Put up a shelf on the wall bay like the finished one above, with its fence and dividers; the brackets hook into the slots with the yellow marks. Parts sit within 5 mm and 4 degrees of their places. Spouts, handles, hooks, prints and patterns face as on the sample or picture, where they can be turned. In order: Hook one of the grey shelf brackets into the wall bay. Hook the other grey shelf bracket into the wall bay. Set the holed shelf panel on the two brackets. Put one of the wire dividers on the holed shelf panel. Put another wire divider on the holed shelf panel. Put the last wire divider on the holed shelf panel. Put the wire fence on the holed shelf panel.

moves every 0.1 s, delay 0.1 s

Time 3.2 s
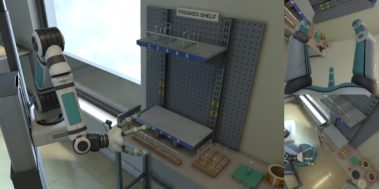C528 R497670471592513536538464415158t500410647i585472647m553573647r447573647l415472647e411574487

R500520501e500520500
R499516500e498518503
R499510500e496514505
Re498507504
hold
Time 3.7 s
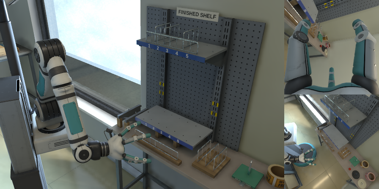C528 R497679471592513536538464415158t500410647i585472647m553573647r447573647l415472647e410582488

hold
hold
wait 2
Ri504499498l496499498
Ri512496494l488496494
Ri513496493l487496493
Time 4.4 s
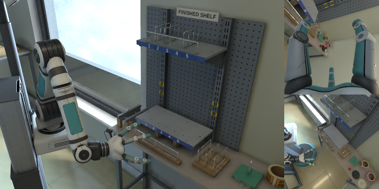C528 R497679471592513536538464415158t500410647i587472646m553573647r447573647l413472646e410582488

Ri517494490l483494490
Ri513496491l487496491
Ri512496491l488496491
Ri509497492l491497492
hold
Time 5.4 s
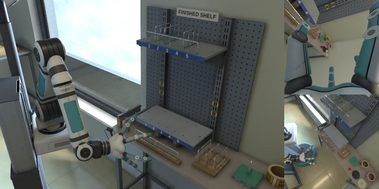C528 R498679475591517538542465416150t500417647i612463629m549567647r451567647l388463629e409580493

R505498537499494511500t500508500m494491500r506491500
R505498538500495511500t500506500m494491500r506491500
R503499539500495512500t500505500m494491500r506491500
R502499539499495512500t500506500m494491500r506491500
R501500539499495511500t500507500m494491500r506491500
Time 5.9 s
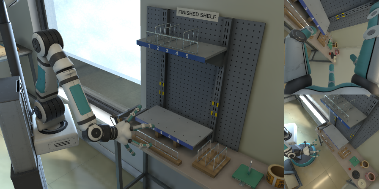C528 R500679496581537546557475422121t500429647i613463629m539554647r461554647l387463629e401575508

R501500539499496511500t500508500m493491500r507491500
R500500538499497511500t500508500m493491500r507491500
R498500539499497510500t500508500m493491500r507491500
R498500539499497510500t500508500m493491500r507491500
R498500538499497510500t500508500m493490500r507490500
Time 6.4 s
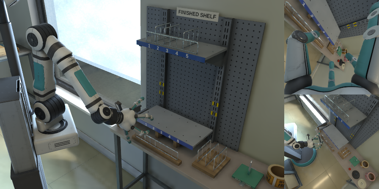C528 R499680518568553550566485426091t500441647i613463629m530541647r470541647l387463629e392573517

R497501538499497510500t500509500m493490500r507490500
R496502538499497509500t500510500m493490500r507490500
R495502538499497508500t500511500m493490500r507490500
R495502538498498508500t500511499m493490499r507490499
R495503538498498508500t500511499m493490499r507490499
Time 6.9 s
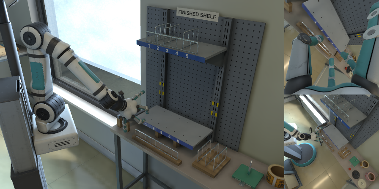C528 R496681540555566551571495429058t500455647i613463629m520527647r480527647l387463629e386572520

R494504538499497508500t500511500m496495500r504495500
R493504538499497508500t500511500m497496500r503496500
R493505537499497507500t500511500m498497500r502497500
R493506537499498507500t500509500m499499500r501499500
R492506537499498507500t500506497i499501502m495494497r505494497l501501502
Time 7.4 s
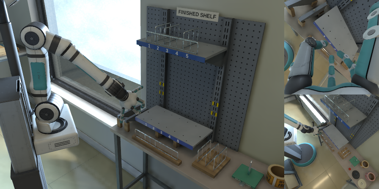C528 R492684561543575550574503433033t500472647i613463629m514519647r486519647l387463629e388572520

R491506537499498506500t500501500i501500500m499499500r501499500l499500500
R490506536498499506500t500502500
R489507536498500506500t500505498i498500501m498497498r502497498l502500501
R490507536499501505500t500499501i499500500m501501501r499501501l501500500
R489508535499501504500t500499501m501501500r499501500
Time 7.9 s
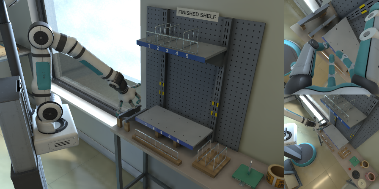C528 R486688582533582547574508433023t500479645i610464631m511516645r489516645l390464631e393573523

R489508535499502504500t500505498i502500498m497496498r503496498l498500498
R489509536499503503500t500501501i504499496m501501501r499501501l496499496
R489510535500503501500t500500501i506498494l494498494
R490511535500503499500
R491514534500503498500
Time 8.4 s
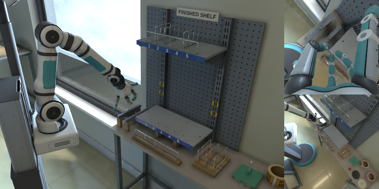C528 R480694602532584544570510430025t500478646i609465633m512517647r488517646l391465633e400574530

R493516533501503496500i504499496m501501500l496499496
R496517531502502493500
R498517526502501492500i504499496l496499496
R499515520502499493500
R499513516503498493500
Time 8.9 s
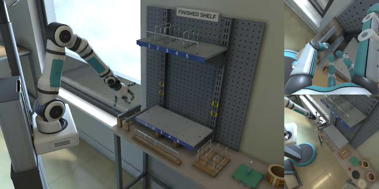C528 R477705619542580543568504427027t500478647i610464631m513518647r487517647l390464631e407578543

R500512512504498494500
R500510509503498495500
R500506505501498496500
R500503501
hold
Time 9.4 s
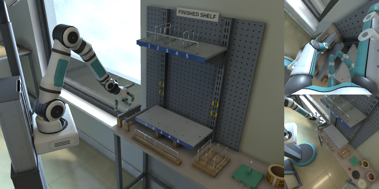C528 R478710625547574548571500430027t500478647i611464631m513518647r487517647l389464631e411581549

hold
R499499499
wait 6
R500498498
R499498497
hold
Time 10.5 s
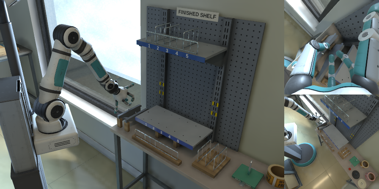C528 R478710625547574548571500430027t500478647i611464631m513518647r487517647l389464631e410581549

hold
R501501499
R503509500499499501500
R506519502498499503500
R509526503497500504500
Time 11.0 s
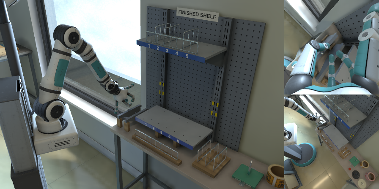C528 R478713625546575548572500431027t500478647i611464631m513518647r487517647l389464631e414583552

R510530503497500504500
R507527503498499503500
R503522501t500502500i502499498m499498500r501498500l498499498
R501515500t500505500m497496500r503495500
R500510500500500500500t500505500m497496500
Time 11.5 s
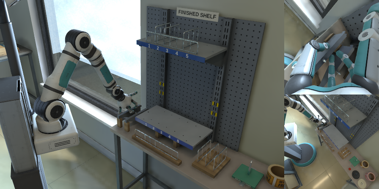C528 R482728627542579545572501431026t500479647i611464631m513517647r488517647l389464631e422591560

R500505499t500505500m497496500r504495500
Rt500505500m497495500
Rt500501500m497495500r500500499
Rt500502499m499499499r501498499
Rt500512493i500500499m494492494r507490494l500500499
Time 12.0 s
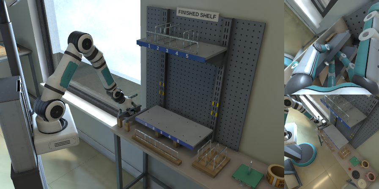C528 R482730628542579545572501431016t500483648i611464631m509512648r491513647l389464631e423592561

Rt500522486i497501502m489485488r512482488l503501502
Rt500529479i495502505m486479483r515478482l505502505
Rt500528480i495502504m488480485r513479484l505502504
Ri496501503r512479484l504501503
Ri496501503m489480485r511479484l504501503
Ri494502504m490480485l506502504
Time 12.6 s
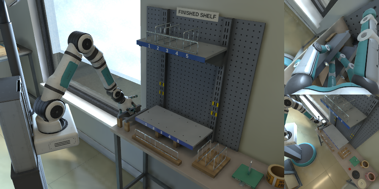C528 R482730628542579545572501431010t500485646i603467637m506511646r494511646l397467637e423592561

hold
hold
Ri497501502r510478484l503501502
Ri496501502l504501502
R499497499
hold
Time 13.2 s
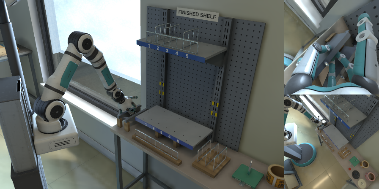C528 R482730628542579545572501431010t500485646i595469643m506511645r494511646l405469643e423592561

Ri497501501m491479485r510478484l503501501
hold
Ri497501501m492479485r509477484l503501501
R500496499i497501501l503501501
R500488499
R499479499
R499476498
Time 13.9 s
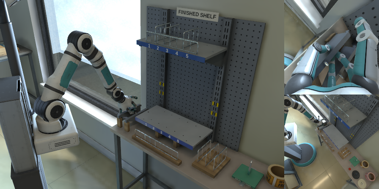C528 R483727628542579545572501431010t500485646i589471645m506511645r494511646l411471645e421589559

R500477498
R503477497498500503500
R506476496497500505500m493479486r508477485
R508480494497501503500
R506485494498500503500
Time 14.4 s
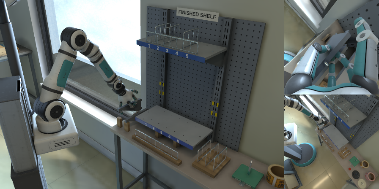C528 R484715627539582542572502431010t500485646i589471645m507511645r494511646l411471645e417584552

R504487495499499503500
R504487494500499503500
R504488493t500528480m494479486r507477485
R504487493499500502500
R504487493499500502500
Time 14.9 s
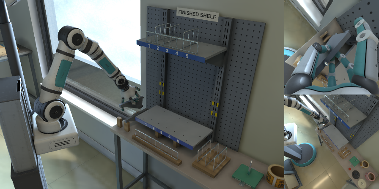C528 R487709624534585540572503431010t500485646i589471645m507511645r494511646l411471645e415582548

R504487493499500502500
R510480485498499504500
R518470473498498505500m495479487r506476485
R524468464499498505500
R526472461499499503500
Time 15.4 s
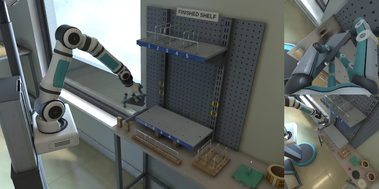C528 R494698616528588538573506432010t500485646i589471645m507511645r493511646l411471645e414579540

R528478460499499502500
R529483459
R531487458500501499500
R532489457t500528479m496479487r505476485
R532491457500501498500
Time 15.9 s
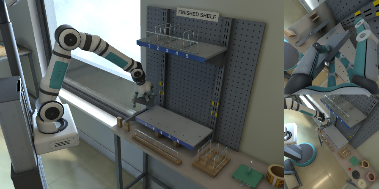C528 R511689594525589537574507433010t500485646i589471645m507511645r493511646l411471645e417579533

R532493458500501498500
R533494459500502497500
R533495459500502497500
R534496459500502497500m497479487r504476485
R534497460500502497500
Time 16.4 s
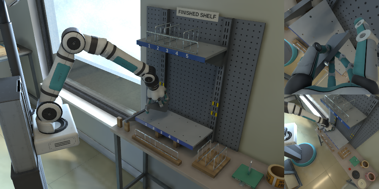C528 R530686572530588537572505431010t500485646i589471645m507511645r493510646l411471645e426582528

R535496461501501496500
R536496461501501496500
R537496462501501496500m498479488
R538496464502501496500
R539496467502501496500
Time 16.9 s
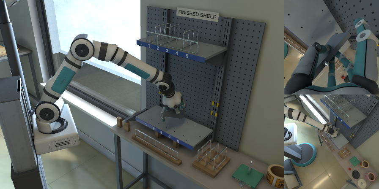C528 R552685551536585539571502430010t500485646i589471645m507510645r493510646l411471645e438589521

R541495470502500496500
R544494477503500496500m499479488r503476486
R546493485504499495500
R540494498
R531495509501500498500
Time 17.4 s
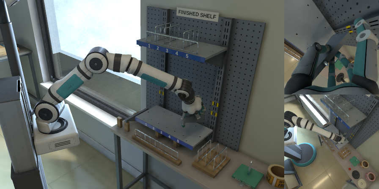C528 R577683539541580544572501431011t500485646i589471645m507510645r493510646l411471645e455605517

R520496513501500498500
R510497510
R503497505
R500497502
Rt500529478m500479489r502476486
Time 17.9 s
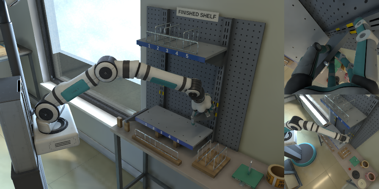C528 R585683544542579544572500431011t500485646i589471645m507510645r493510646l411471645e459610518

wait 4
R498498500
Rm501479489r501476486
hold
hold
R502497504500500501500
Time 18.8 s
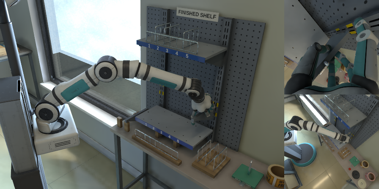C528 R585683545542579544572500431011t500485646i589471645m507510646r493510646l411471645e459610518

R505497507499500502500
R506498508
R505498506
R504498505m502479489r500476486
R504499505
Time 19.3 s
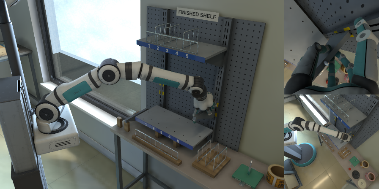C528 R588683548541580544572501431011t500485646i589471645m508510646r493510646l411471645e462615520

R503500504
R501502502
R499503501
R499504501
R499503501
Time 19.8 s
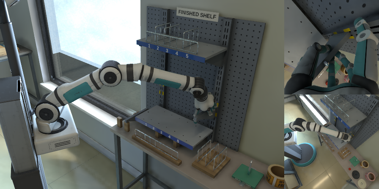C528 R589685549541580544572501431011t500485646i589471645m507510646r493510646l411471645e463617521

Rm503479490r499476487
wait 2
R499500501t500516490m499490495r501488494
Rt500501500m499500500r501500500
Rt500499500m501500500r499500500
Rm501500500r499500500
Rt500500499m501500499r499500499
Rt500500499i502499499m502501499r499501499l498500499
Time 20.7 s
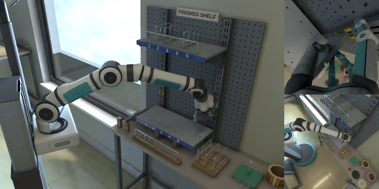C528 R590686550541580544572501431015t500483647i589471645m508512646r492512647l411471645e463617521

Rt500496499i503499499m504504499r496504499l497499499
Rt500494500i513496493m506506501r494506500l487496493
Rt500495500i516495491l484495491
Rt500499500i515495490m502503501r498503501l485495490
R498492498i511496491l489496491
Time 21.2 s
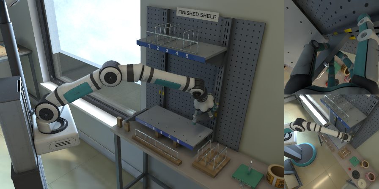C528 R589686550541580544572501431029t500477646i603467638m513518646r487518646l397467638e463617521

R496481496t500501500i505498496l493497493
R494475495l495498495
R494475495
R495479496i504499496l498500499
R495486497
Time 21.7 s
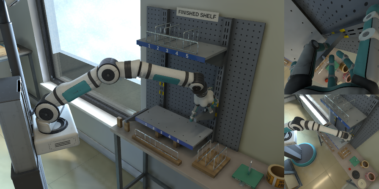C528 R588676548541580544572501431028t500478646i610464632m513518646r487518647l388463630e460612520

R490484500501500499500
R480476502501501498500
R470470508501501497500
R460475517501501497500
R456485524501501498500
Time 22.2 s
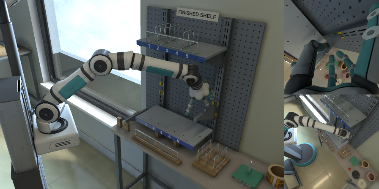C528 R577664550544578544571500430028t500478646i612463629m513518646r487518647l387464629e446596521

R455496528501500500500
R457505531
R459512532501499501500
R460516532501499502500
R461519531500499503500
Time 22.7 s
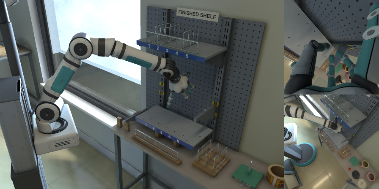C528 R553666566545577546571501430028t500478646i612463629m513518646r487518647l387464630e428583525

R462520531
R463522530500499502500
R463524529500498503500
R464525529500499503500
R464525529500499503500
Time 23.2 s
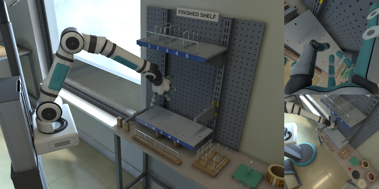C528 R532679583540579546572503431028t500478646i612463629m513518646r487518647l387464630e420580530

R464525529499500503500
R464525529
R463526529500501502500
R464527528500503501500
R465528528499504499500
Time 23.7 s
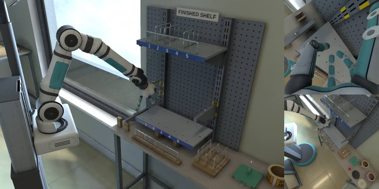C528 R512694599538581544571505430028t500478646i612463629m513518646r487518647l387464630e416579536

R471524523499504498500
R482517514499503498500
R489512508498502497500
R491512506498502497500
R491511507498502497500
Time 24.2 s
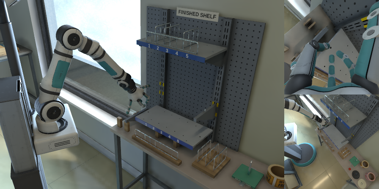C528 R500705608544581539566500425028t500478646i612463629m513518646r487518647l387464630e416581542

R491511508498502497500
R489513508498502497500
R486519510497501495500
R484522510495500493500
R488516508496500495500
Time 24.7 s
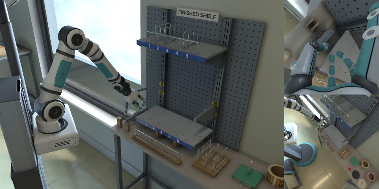C528 R494714614552579533564490423028t500478646i612463629m513518646r487518647l387464630e417584551

R493508503498500497500
R497502500
hold
hold
hold
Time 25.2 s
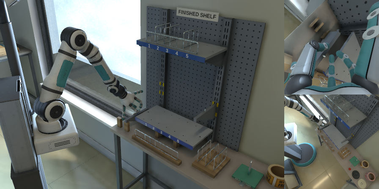C528 R492718615555578531563486424028t500478646i612463629m513518646r487518647l387464630e418585553

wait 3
R500500498
hold
R500499498
hold
hold
R503509499499500500500
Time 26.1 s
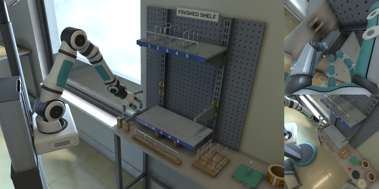C528 R492718615555578531563486424028t500478646i612463629m513518646r487518647l387464630e418585553

R506518500499501501500
R507522501
R505521500t500501500m500499500r501498500
R502516499t500504500m498497500r503496500
R501510499r503496500
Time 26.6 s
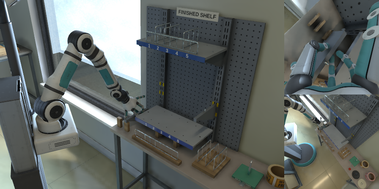C528 R495729616554579529563485423026t500479646i612463629m513517646r488517647l387464630e425592559

R500505498t500504500m497497500r503495500
Rt500504500m497496500r503495500
Rt500504500r503495499
Rt500499500m497496500r501499499
Rm499498500
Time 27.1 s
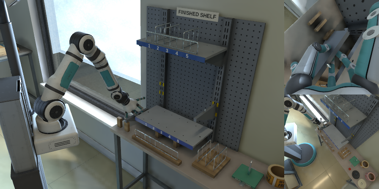C528 R495730616555578529563485423016t500483647i612463629m509513647r491513647l387464630e425593560

Rt500511494i498501502m495493495r506491494l501500501
Rt500523487i495502504m491486489r511484489l504501503
Rt500529480i494502505m487481484r514479484l507502506
Rt500527481i494502505
Ri494502505m489481485r511478484l506502505
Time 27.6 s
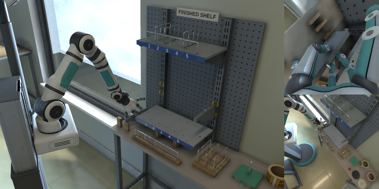C528 R495730616554579530563485423011t500486646i607465634m507512645r494512646l393465634e426593560

Ri494502505r511478485l506502505
Ri494502504l506502505
Ri494502504r510478485l506502504
Ri493502504m490480486l502501502
Ri493502504m490480485l501500501
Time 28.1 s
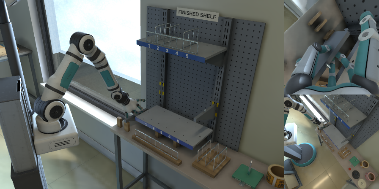C528 R495730616554579530563485424011t500486646i598468640m507512645r494511646l401468641e426593560

Ri493502504l502501501
R500493499i494502503l501500501
R500485499
R499479498i497501502m491480485r509477484l497499498
R499477498
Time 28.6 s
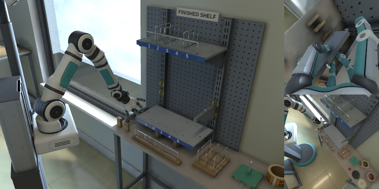C528 R495725616554579530563485424011t500485646i590471644m507512645r494511646l403468642e423590558

R500479499
R500482499501500498500
R500477497504500497500
R501465495506501495500m492480486r508478485
R503456490507500494500
